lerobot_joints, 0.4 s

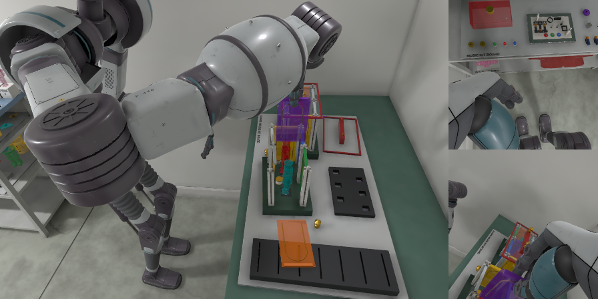R joints 115 51 -93 105 120 -61 -39, 637 -104 1195, 0 4 -100, 5 100 4, 3, tips 22 44 153, 35 66 155, 9 68 154. L joints -13 8 2 137 27 -107 37, 233 136 786, -56 -50 -66, -69 -15 71, 119, tips 21 14 152, 30 -130 154, 6 -130 154. Torso joints 526. Base. Camera 600 -828 1635, -17 74 -65, 98 16 -7
{"right_j1.pos": 115.3, "right_j2.pos": 51.2, "right_j3.pos": -93.1, "right_j4.pos": 104.7, "right_j5.pos": 120.3, "right_j6.pos": -60.7, "right_j7.pos": -39.5, "right_grip.pos": 2, "right_thumb_x.pos": 21.6, "right_thumb_y.pos": 43.7, "right_thumb_z.pos": 153.3, "right_index_x.pos": 34.7, "right_index_y.pos": 65.7, "right_index_z.pos": 154.8, "right_middle_x.pos": 8.9, "right_middle_y.pos": 68.0, "right_middle_z.pos": 154.3, "left_j1.pos": -13.3, "left_j2.pos": 7.7, "left_j3.pos": 1.9, "left_j4.pos": 137.4, "left_j5.pos": 27.0, "left_j6.pos": -107.3, "left_j7.pos": 37.4, "left_grip.pos": 100, "left_thumb_x.pos": 21.4, "left_thumb_y.pos": 13.5, "left_thumb_z.pos": 151.9, "left_index_x.pos": 29.9, "left_index_y.pos": -129.6, "left_index_z.pos": 153.6, "left_middle_x.pos": 5.8, "left_middle_y.pos": -130.1, "left_middle_z.pos": 154.5, "t1.pos": 526.3, "forward.pos": 0.0, "left.pos": 0.0, "turn_left.pos": 0.0}

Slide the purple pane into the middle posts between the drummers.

{"right_j1.pos": 115.3, "right_j2.pos": 50.7, "right_j3.pos": -93.4, "right_j4.pos": 104.5, "right_j5.pos": 120.0, "right_j6.pos": -61.4, "right_j7.pos": -38.9, "right_grip.pos": 0, "right_thumb_x.pos": 23.4, "right_thumb_y.pos": 60.7, "right_thumb_z.pos": 147.7, "right_index_x.pos": 32.0, "right_index_y.pos": 56.0, "right_index_z.pos": 150.9, "right_middle_x.pos": 8.2, "right_middle_y.pos": 60.7, "right_middle_z.pos": 150.9, "left_j1.pos": -13.3, "left_j2.pos": 7.7, "left_j3.pos": 1.9, "left_j4.pos": 137.4, "left_j5.pos": 27.0, "left_j6.pos": -107.3, "left_j7.pos": 37.4, "left_grip.pos": 100, "left_thumb_x.pos": 21.4, "left_thumb_y.pos": 13.5, "left_thumb_z.pos": 151.9, "left_index_x.pos": 29.9, "left_index_y.pos": -129.6, "left_index_z.pos": 153.6, "left_middle_x.pos": 5.8, "left_middle_y.pos": -130.1, "left_middle_z.pos": 154.5, "t1.pos": 526.4, "forward.pos": 0.0, "left.pos": 0.1, "turn_left.pos": 0.0}
